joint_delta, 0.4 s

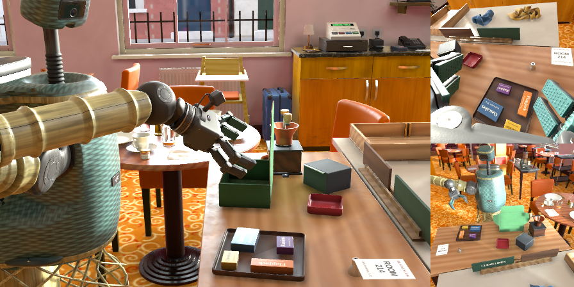R joints 167 73 35 139 83 41 68, 596 -230 1080, 72 44 -53, 25 -88 -40, 112. Torso joints 477. Base. Camera 723 -1258 1408, -18 94 -29, 98 18 -2

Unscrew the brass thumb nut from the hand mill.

R497501497503490497505500 T544
